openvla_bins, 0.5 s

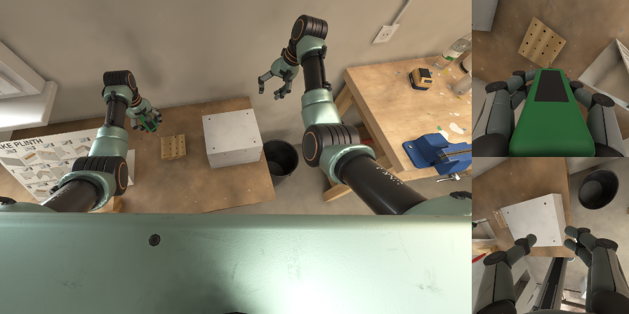R 125 -240 725, -29 39 87, 96 13 27, 44, tips 0 -31 145, 12 30 147, -12 30 147. L -359 -134 821, -1 41 91, -76 59 -27, 35, tips 0 26 145, 12 -26 146, -12 -26 146. Base. Camera 897, 0 -42 -91

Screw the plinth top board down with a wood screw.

128 128 128 128 128 128 89 128 128 128 128 128 128 128 128 128 129 129 130 128 128 128 40 128 128 128 128 128 128 128 128 128 128 128 128
